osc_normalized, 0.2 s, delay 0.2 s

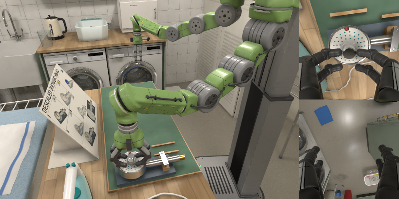R 580 -562 86, 0 0 -100, 0 100 0, 126, tips 18 -74 147, 18 74 147, -18 74 147, -18 -74 147. L 586 482 89, 0 0 -100, -100 -6 0, 27, tips 19 21 131, 18 -22 130, -18 -21 131, -18 21 131. Base. Camera 524 994 653, -1 -85 -53, -100 3 -2

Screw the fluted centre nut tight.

[0.000, 0.000, 0.000, 0.000, 0.000, 0.000, -1.00, 0.000, 0.000, 0.000, 0.000, 0.000, 0.000, 0.000, 0.000, 0.000, 0.000, 0.000, 0.000, -0.032, -0.025, 0.001, 0.004, -0.001, 0.602, 0.59, 0.000, 0.020, 0.001, 0.000, -0.025, 0.003, 0.000, 0.020, 0.000, 0.000, -0.020, 0.000, 0.000, 0.000, 0.000]
